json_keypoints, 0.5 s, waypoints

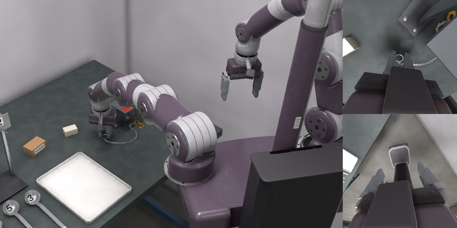R 347 -50 1195, 0 0 -100, 0 -100 0, 94. L 611 359 874, 16 -6 -98, -36 -93 0, 23. Camera -795 469 2065, 76 -20 -61, -22 -97 4
{"right": {"points": [347.3, -49.7, 1314.6, 347.1, 7.1, 1194.5, 347.0, -106.9, 1194.7]}, "left": {"points": [591.7, 366.3, 991.9, 603.5, 338.7, 873.7, 619.1, 378.9, 873.8]}}

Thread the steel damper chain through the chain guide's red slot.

{"right": {"points": [346.6, -50.1, 1314.7, 346.5, 6.8, 1194.7, 346.4, -107.2, 1194.8]}, "left": {"points": [577.1, 366.1, 1067.5, 603.0, 353.1, 950.6, 609.5, 372.0, 951.7]}}
